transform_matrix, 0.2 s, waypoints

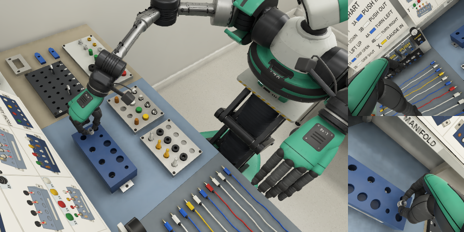R 681 -248 91, -1 0 -100, 100 0 -1, 4, tips 15 32 124, 16 59 126, 6 44 66, -10 41 59, -21 40 54. L 475 181 297, 0 0 -100, -100 0 0, 96, tips 15 12 123, 21 -106 124, 4 -106 125, -13 -107 122, -28 -104 102. Base. Camera 814 157 727, -47 -37 -80, -74 66 13
right matrix: -0.004 1.000 -0.012 0.681 1.000 0.004 0.004 -0.248 0.004 -0.012 -1.000 0.091; gripper: 0.004; thumb: 0.015 0.032 0.124; index: 0.016 0.059 0.126; middle: 0.006 0.044 0.066; ring: -0.010 0.041 0.059; little: -0.021 0.040 0.054
left matrix: 0.001 -1.000 0.001 0.475 -1.000 -0.001 0.002 0.181 -0.002 -0.001 -1.000 0.297; gripper: 0.096; thumb: 0.015 0.012 0.123; index: 0.021 -0.106 0.124; middle: 0.004 -0.106 0.125; ring: -0.013 -0.107 0.122; little: -0.028 -0.104 0.102
base: 0.000 0.000 0.000

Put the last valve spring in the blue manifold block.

right matrix: -0.002 1.000 -0.002 0.702 1.000 0.002 0.001 -0.257 0.001 -0.002 -1.000 0.083; gripper: 0.000; thumb: 0.016 0.039 0.122; index: 0.017 0.052 0.123; middle: 0.006 0.044 0.065; ring: -0.010 0.041 0.058
left matrix: 0.001 -1.000 -0.001 0.475 -1.000 -0.001 0.001 0.181 -0.001 0.001 -1.000 0.296
